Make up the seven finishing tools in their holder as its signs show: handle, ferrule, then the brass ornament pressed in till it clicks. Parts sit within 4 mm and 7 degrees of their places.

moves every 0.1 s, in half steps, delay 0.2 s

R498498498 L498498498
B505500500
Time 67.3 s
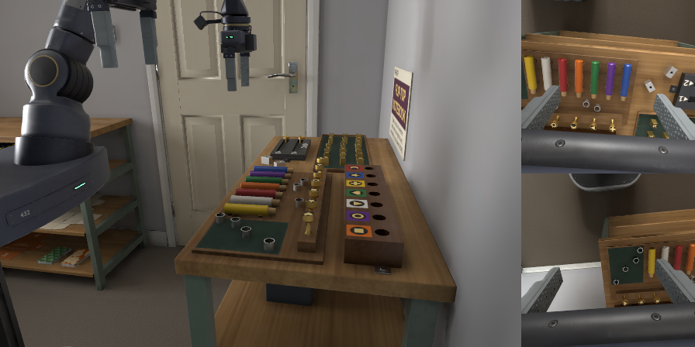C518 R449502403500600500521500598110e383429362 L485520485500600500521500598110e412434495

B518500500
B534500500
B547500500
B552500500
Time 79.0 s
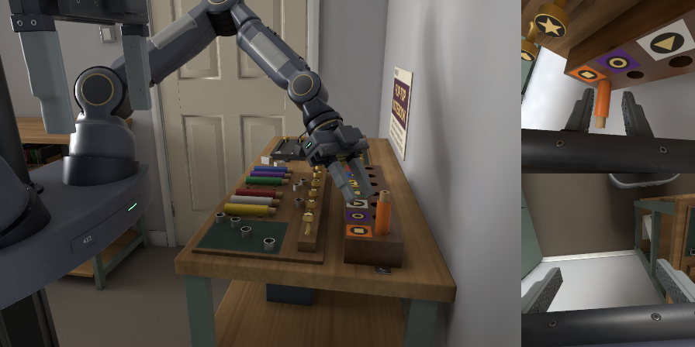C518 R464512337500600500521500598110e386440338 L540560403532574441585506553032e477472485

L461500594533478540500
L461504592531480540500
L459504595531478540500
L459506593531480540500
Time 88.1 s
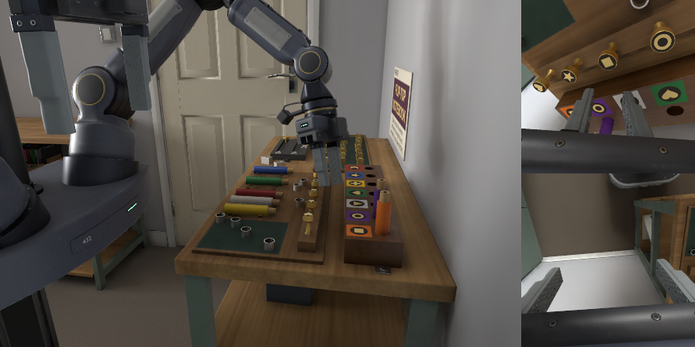C518 R464512337500600500521500598110e387440338 L530561422508594468568518571032e470461475

L440506535534478542500
L438508536532478542500
L438508534532478542500
L439506532532478542500
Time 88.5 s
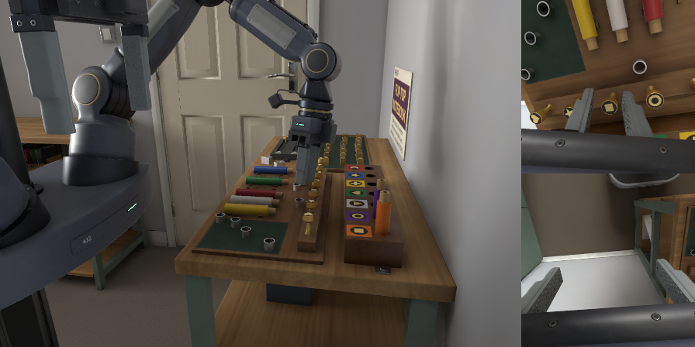C518 R464512337500600500521500598110e387440338 L518562429482598491549517585032e471460466

L441508531532480542500
L439512530532478542500
L444518526528480537500
L456526522520486526500
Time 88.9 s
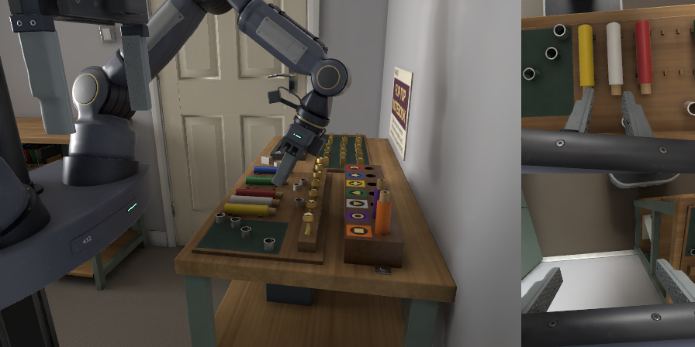C518 R464512337500600500521500598110e386440338 L505564436453588507531508595032e475465460

L468530515512492516500
L483518508
L495504503500500502500
L498498500
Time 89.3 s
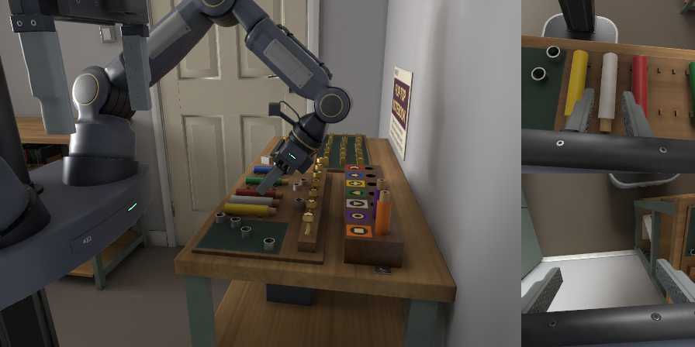C518 R464512337500600500521500598110e386440338 L497570440437577513521500598032e480472456

hold
hold
L490518502
L482536504
L481540506
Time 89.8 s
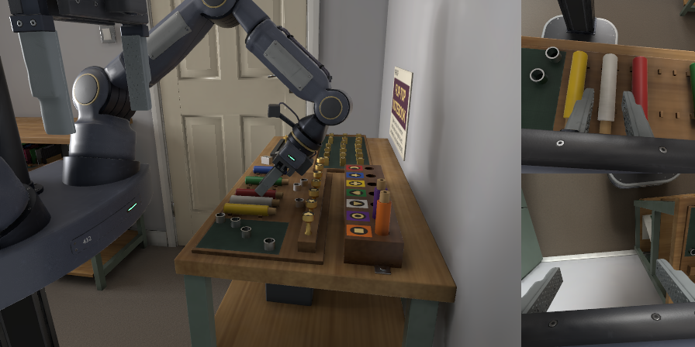C518 R464512337500600500521500598110e386440338 L497570440437577513521500598032e480473456

L487528505500500500478
L490516502
hold
hold
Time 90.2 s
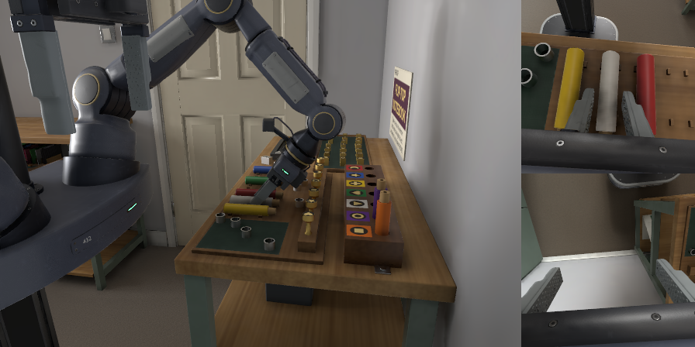C518 R464512337500600500521500598110e386440338 L493578441437576513521500598032e482475456

hold
hold
L500494500500500498500
L502472500499502494500
L508448498494504491500
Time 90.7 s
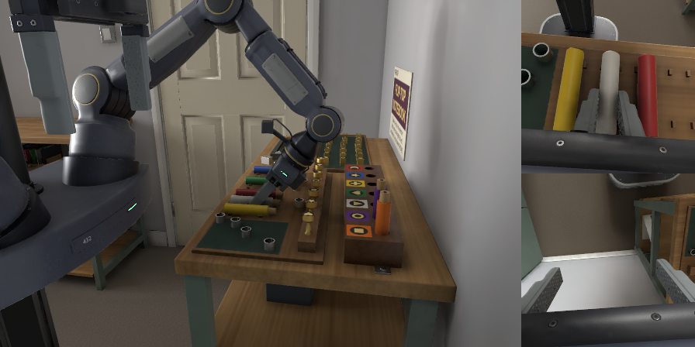C518 R464512337500600500521500598110e386440338 L493578441437576513521500598020e482475455

L525438493483512479500
L542440485474518467500
L553446480471522459500
L558452477468522458500
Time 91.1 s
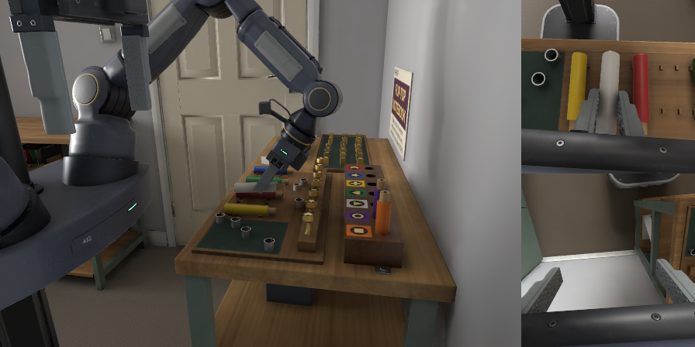C518 R464512337500600500521500598110e386440338 L497568439447584510527506596020e477468458

L560460477469522460500
L564464476469522460500
L568464473466522458500
L568466473466522458500
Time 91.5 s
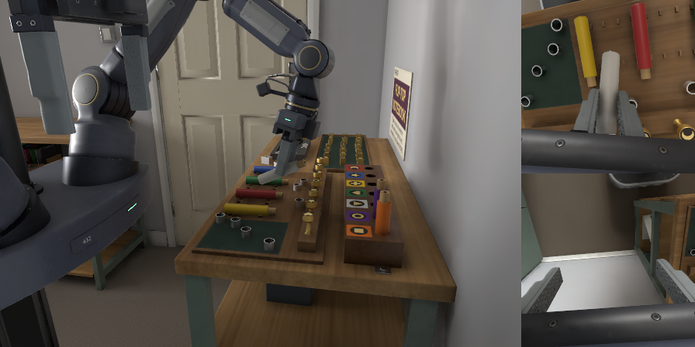C518 R464512337500600500521500598110e387440338 L508559435472596498543515589020e468458466

L570468473468522458500
L573470470468522456500
L573474470468520458500
L573478470468520458500
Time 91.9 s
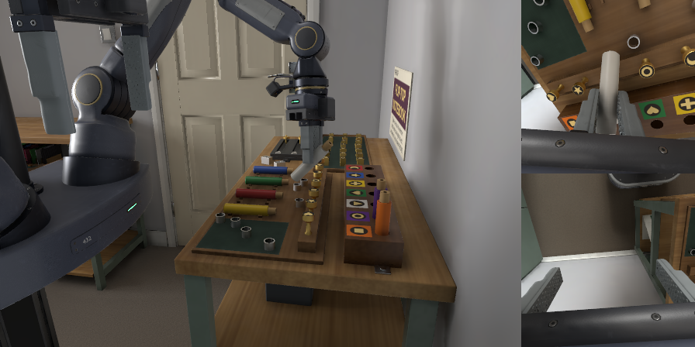C518 R464512337500600500521500598110e387440338 L525551428503597474565518574020e464455474

L573484468466522458500
L571490468466522458500
L569504469466522458500
L563518472471520461500
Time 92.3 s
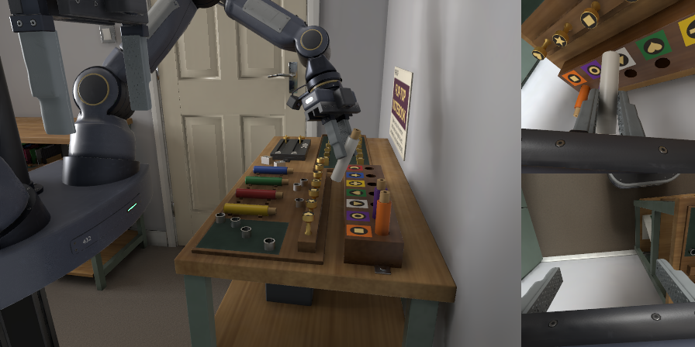C518 R464512337500600500521500598110e387440338 L541547421525583450580511559020e466459483

L545534482480512474500
L523542491489506486500
L505530495
L500512498498500498500
